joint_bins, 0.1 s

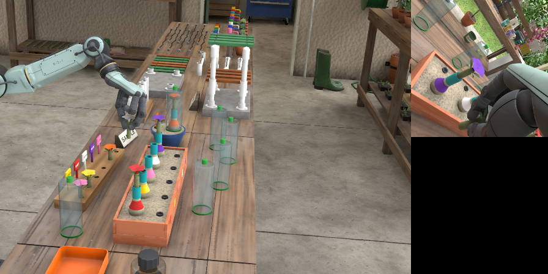R joints -22 14 101 -33 -82 13, 648 104 175, 7 -36 -93, 100 -4 9, 3, tips 20 41 148, 31 62 149, 8 66 150, -13 50 68. Torso joints 743. Base. Camera 1270 -1466 817, -22 90 -37, 97 25 5

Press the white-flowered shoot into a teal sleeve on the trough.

133 137 118 130 130 124 0 128 128 128 128 128 128 128 128 128 128 128 128 128 128 128 128
